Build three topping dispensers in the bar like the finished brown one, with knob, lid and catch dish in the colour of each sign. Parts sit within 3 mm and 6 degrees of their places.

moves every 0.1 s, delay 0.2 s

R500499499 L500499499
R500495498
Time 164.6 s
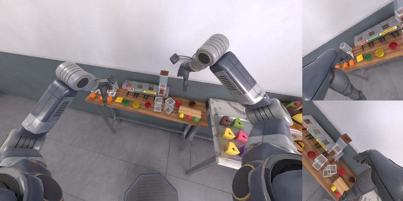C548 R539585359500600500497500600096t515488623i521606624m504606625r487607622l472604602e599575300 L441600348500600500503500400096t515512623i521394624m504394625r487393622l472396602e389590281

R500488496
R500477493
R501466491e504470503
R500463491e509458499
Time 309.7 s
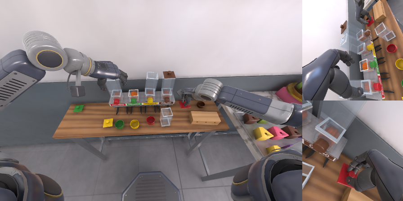C548 R546615348498600498501502600010t515535624i524560625m506561625r490541558l478540552e615559282 L453576337486594531412503453068t515495624i523412625m506412625r490460566l479461560e375555271

R459470481499502501500m500490495r500501499l500501499e476482532 L454510473497488498500e489520449
R457471485499502501500e470481535 L454510473496488498500e494518449
R455471489498501501500e464481536 L454510473496488498500e498519448
R454471493498501501500e459481534 L454510473497488499500e503520448
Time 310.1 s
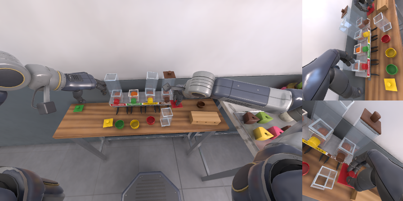C548 R528602340496600497503504600010t515535624i524560625m506561625r490542556l478542551e606550295 L433580325485596525422504438068t515495624i523412625m506412625r490460566l479461560e370563247

R454470497499502501500e456481531 L455510472497488499500e508521453
R455470499499502501500e455481527 L455510472497488498500e512532465
R455471501499502501500e454482522 L454510473497489498500e516544478
R455472503499501501500e453483518 L454509474497489498500e518546489
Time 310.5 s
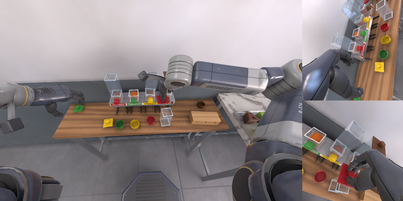C548 R508589338495600495505506600010t515535624i524560625m506561625r490542556l478542551e588542309 L412585313484597518435503424068t515495624i523412625m506412625r490460566l479461560e373575227

R454473507499501501500e452485514 L457509475496489499500e517539495
R455474510499502501500e452488510 L462508477496489499500e514525493
R456477514499502501500e452490507 L471506482497491499500e508510490
R455479519499502501500e452493504 L480503488498494500500
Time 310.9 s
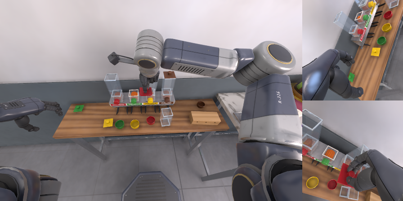C548 R488577341494600493508508599010t515535624i524560625m506561625r490542556l478542551e567535315 L393590302485598511448501415068t515495624i523412625m506412625r490460566l479461560e381592222

R456482522500502502500e451494501 L491501494499497500500
R456484524500502502500 L498499498
R456485525
R456487524500501501500
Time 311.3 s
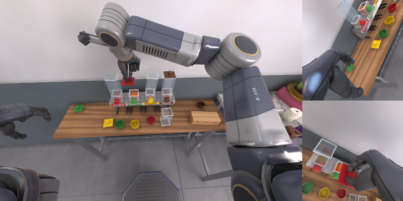C548 R467569351492599491511510599010t515535624i524560625m506561625r490542556l478542551e545532316 L388590299485599508453500412068t515495624i523412625m506412625r490460566l479461560e383593219

R460493521500502501500
R467500517500502501500
R481508511
R494513505501501501500
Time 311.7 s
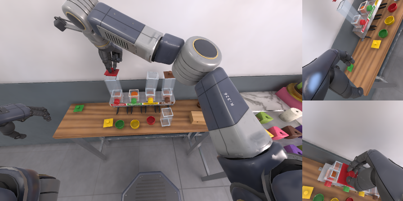C548 R449566360491599489513512598010t515535624i524560625m506561625r490542556l478542551e522534311 L388590299485599508453500412068t515495624i523412625m506412625r490460566l479461560e383592219

R501510502
hold
hold
hold
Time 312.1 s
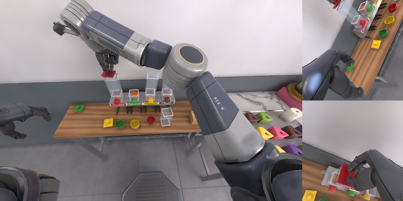C548 R447570362490599490514512598010t515535624i524560625m506561625r490542556l478542551e519536310 L388590299485599508453500412068t515495624i523412625m506412625r490460566l479461560e382592219

hold
hold
R503500499 L502499499
R505500499 L503499499
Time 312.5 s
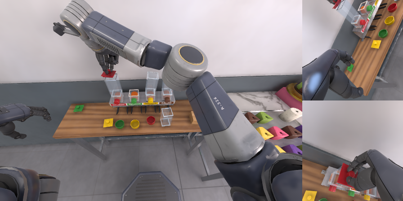C548 R447570362490599490514511598010t515535624i524560625m506561625r490542556l478542551e520536310 L388590299485599508453500412068t515495624i523412625m506412625r490460566l479461560e383592219

L503499499
hold
Rt501518494i498490496r500501499
hold
